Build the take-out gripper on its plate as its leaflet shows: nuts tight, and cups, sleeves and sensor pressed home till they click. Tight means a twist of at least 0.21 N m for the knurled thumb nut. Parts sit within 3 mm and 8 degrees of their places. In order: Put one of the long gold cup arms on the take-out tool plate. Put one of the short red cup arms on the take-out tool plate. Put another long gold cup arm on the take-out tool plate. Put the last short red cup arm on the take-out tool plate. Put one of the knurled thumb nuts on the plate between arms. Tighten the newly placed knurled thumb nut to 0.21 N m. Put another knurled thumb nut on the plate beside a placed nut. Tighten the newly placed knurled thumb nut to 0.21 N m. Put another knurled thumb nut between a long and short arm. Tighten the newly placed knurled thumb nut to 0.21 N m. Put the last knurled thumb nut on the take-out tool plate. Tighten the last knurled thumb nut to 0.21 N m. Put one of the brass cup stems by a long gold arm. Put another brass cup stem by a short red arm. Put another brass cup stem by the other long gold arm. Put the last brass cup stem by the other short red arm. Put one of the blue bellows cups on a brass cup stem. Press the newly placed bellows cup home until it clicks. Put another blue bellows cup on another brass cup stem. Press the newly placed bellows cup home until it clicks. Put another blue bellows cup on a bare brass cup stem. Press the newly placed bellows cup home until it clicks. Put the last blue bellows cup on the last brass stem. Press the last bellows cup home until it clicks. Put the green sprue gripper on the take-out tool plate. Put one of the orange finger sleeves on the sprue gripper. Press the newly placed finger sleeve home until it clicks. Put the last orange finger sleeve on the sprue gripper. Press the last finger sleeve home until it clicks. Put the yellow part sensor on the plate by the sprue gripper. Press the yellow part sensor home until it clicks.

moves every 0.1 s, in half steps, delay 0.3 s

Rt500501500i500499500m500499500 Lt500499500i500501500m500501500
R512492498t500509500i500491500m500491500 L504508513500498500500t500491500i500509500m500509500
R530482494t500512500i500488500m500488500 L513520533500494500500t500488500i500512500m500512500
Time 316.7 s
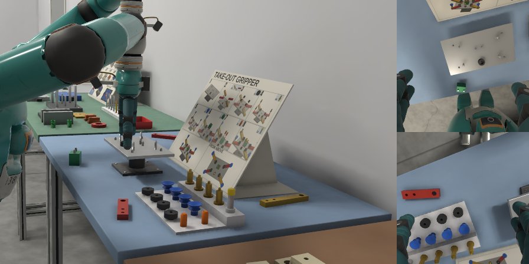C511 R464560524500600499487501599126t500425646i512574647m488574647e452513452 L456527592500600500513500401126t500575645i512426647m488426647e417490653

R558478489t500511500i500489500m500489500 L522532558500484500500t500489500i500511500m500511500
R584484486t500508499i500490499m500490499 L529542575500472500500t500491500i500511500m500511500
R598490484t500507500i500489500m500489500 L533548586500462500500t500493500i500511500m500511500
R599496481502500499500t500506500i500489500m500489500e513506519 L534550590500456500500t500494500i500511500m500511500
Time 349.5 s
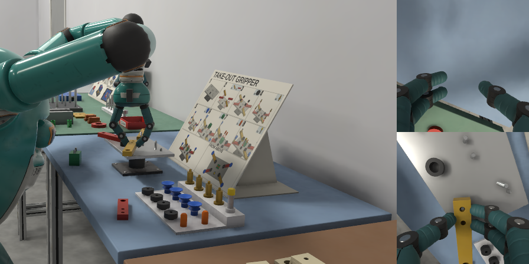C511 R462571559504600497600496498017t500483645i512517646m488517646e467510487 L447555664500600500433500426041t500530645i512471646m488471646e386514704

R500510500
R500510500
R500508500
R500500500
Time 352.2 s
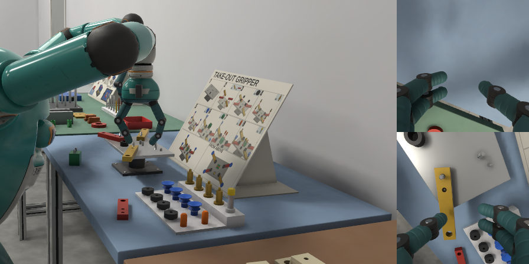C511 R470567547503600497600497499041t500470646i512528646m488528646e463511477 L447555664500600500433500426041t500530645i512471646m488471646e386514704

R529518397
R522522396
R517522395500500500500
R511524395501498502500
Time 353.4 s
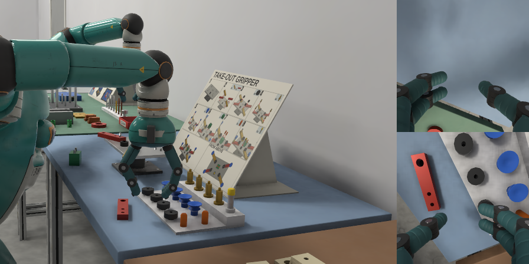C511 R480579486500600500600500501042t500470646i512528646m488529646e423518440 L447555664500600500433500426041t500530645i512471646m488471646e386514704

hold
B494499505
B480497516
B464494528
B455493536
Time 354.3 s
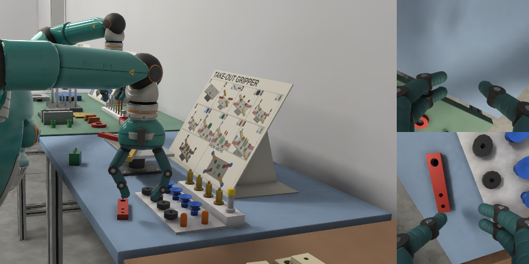C511 R473580489500600500600500508042t500470646i512528646m488529646e418518439 L428555666500600500438500421041t500530645i512471646m488471646e364514701

hold
hold
hold
hold
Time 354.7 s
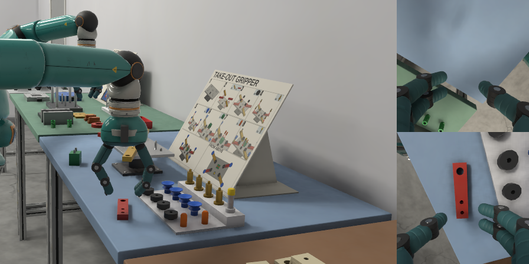C511 R467580491500600500599500514042t500470646i512528646m488529646e415518439 L411555665501600500443501418041t500530645i512471646m488471646e346514698

hold
hold
R494518500t500504500i500497501m500496501
R489536499t500506499i500497500m500496500
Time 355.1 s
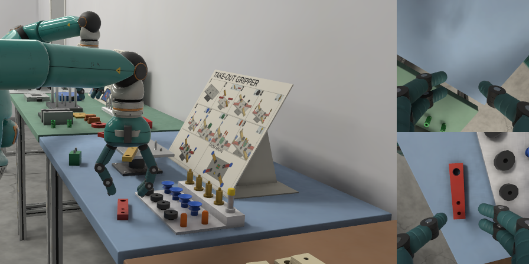C511 R467580491500600500599500513042t500470646i512528646m488529646e416518439 L413555666500600500443500418041t500530645i512471646m488471646e347514698

R491542499t500503500i500498500m500497500
R496538501t500506499i500495499m500495499
R498530501t500499500i500499500m500499500
R500522500
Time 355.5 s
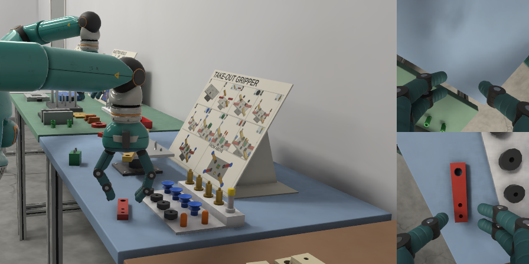C511 R466584491500600499599500513037t500473646i512527647m488527647e415518439 L413555666500600500443500418041t500530645i512471646m488471646e347514698

R500510500
hold
Rt500503500i500497500m500496500
Rt500511500i500489500m500489500
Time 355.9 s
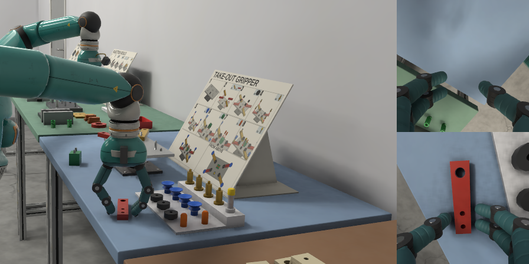C511 R466591491500600500599500513032t500475645i512524646m488524646e415519439 L413555666500600500443500418041t500530645i512471646m488471646e347514698

Ri500489500
Rt500504499i500497499m500497499
Rt500510496i500493497m500492497
Rt500518491i500487494m500486494
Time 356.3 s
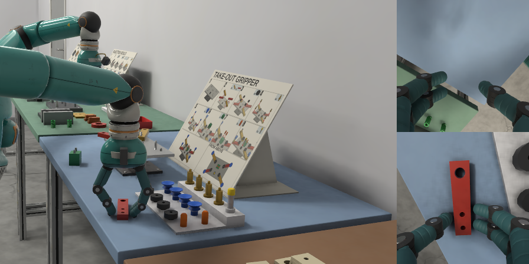C511 R466591491500600500599500513023t500480645i512519646m488519647e415519439 L413555666500600500443500418041t500530645i512471646m488471646e347514698

Rt500519491i500485494m500485494
Rt500519492i500485495m500484494
hold
hold
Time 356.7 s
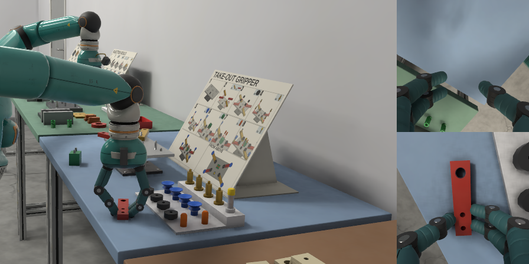C511 R466591491500600500599500513017t500483644i512517646m488517646e415519439 L413555666500600500443500418041t500530645i512471646m488471646e347514698

R501484502t500518492
R501466508500496500500
R503454522500474500500
R506454536500448500500
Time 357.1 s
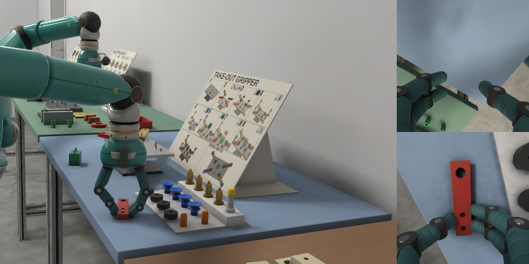C511 R466591491500600500599500513017t500483644i512517646m488516646e415519439 L413555666500600500443500418041t500530645i512471646m488471646e347514698

R509458546500436500500
R508466548500434500500
R509472546500432500500
R508476544500432500500
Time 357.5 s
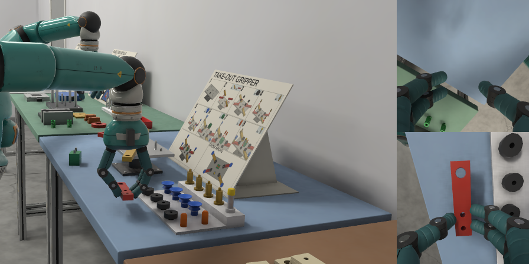C511 R467580498500600500590500543017t500483644i512517646m488516646e420518441 L413555666500600500443500418041t500530645i512471646m488471646e347514698

R506478542500432500500
R506482542498432501500e534496526
R508484542500434500500e532494527
R507484540500434500500
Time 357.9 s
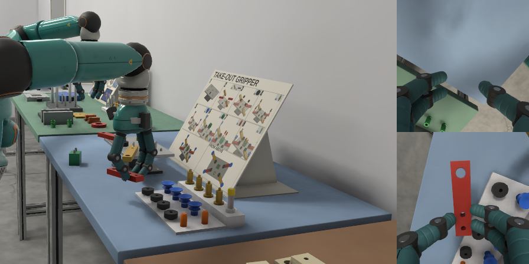C511 R469576507500600500563500578017t500483644i512517646m488516646e426519445 L413555666500600500443500418041t500530645i512471646m488471646e347514698

R506484538500432500500
R506486538500432500500
R507486540500432500500
R507488540500432500500
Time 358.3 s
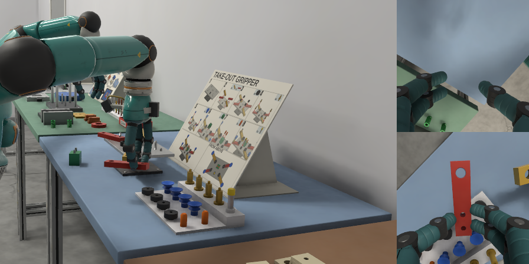C511 R470572516500600499511501599017t500483644i512517646m488516646e434518452 L413555666500600500443500418041t500530645i512471646m488471646e347513698

R506488538500432500500e528498533
R506488538500434500500e525496532
R506488538500432500500e526498533
R506490538500432500500e526502533
